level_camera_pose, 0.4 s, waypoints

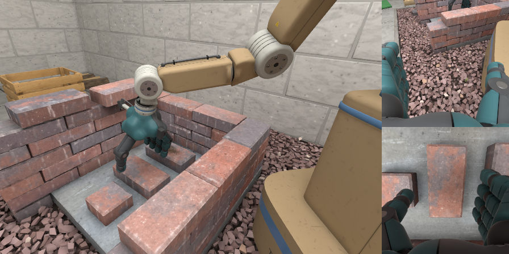R -154 407 558, -18 97 14, 60 0 80, 121, tips 0 -75 181, 43 72 183, 14 72 183, -14 72 183, -43 72 183. L 167 258 -172, -49 35 80, 85 0 53, 156, tips 0 97 180, 43 -93 183, 14 -93 183, -14 -93 183, -43 -93 183. Camera 581, 2 47 88, 100 -4 0
R461602389482597514560500580121t500500500i500500500m500500500r500500500l500500500 L542564207451535580585500553156t500500500i500500500m500500500r500500500l500500500

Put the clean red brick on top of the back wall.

R459606391488599509560500580121i500501500m500501500r500501500l500501500 L542565207
